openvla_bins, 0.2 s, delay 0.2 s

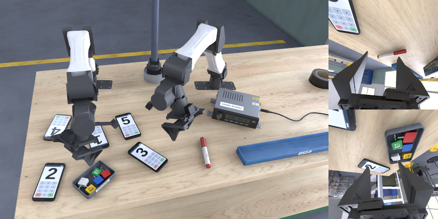R -261 152 857, -32 89 34, 79 45 -42, 73. L 55 81 948, 32 87 37, 64 -49 60, 75. Camera 765, 6 -75 -66

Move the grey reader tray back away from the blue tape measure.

126 106 137 129 128 128 253 128 128 128 128 128 128 255
